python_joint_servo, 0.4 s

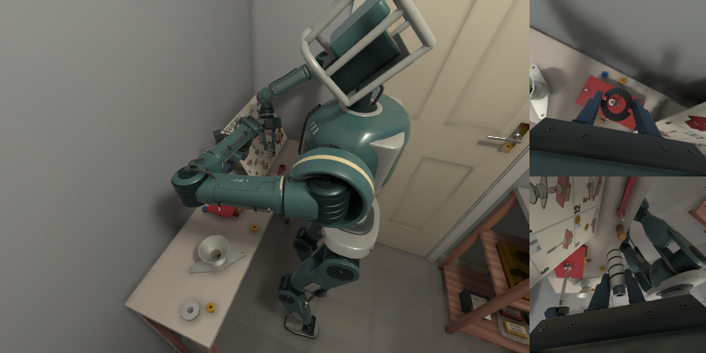R joints 97 65 -114 116 122 -65 96, 332 -192 205, -30 49 -82, -86 -52 0, 26. L joints 82 12 -93 109 53 -99 -71, 439 -1 221, 49 12 -87, 24 -97 0, 53. Torso joints 459. Base. Camera 44 593 839, 26 -67 -69, -93 -37 0
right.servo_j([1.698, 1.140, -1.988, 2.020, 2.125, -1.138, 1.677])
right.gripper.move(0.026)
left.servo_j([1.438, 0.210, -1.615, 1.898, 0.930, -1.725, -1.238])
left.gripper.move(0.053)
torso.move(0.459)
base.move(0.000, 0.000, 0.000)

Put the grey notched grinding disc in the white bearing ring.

right.servo_j([1.699, 1.141, -1.987, 2.021, 2.126, -1.140, 1.676])
right.gripper.move(0.018)
left.servo_j([1.422, 0.201, -1.632, 1.886, 0.914, -1.727, -1.220])
left.gripper.move(0.047)
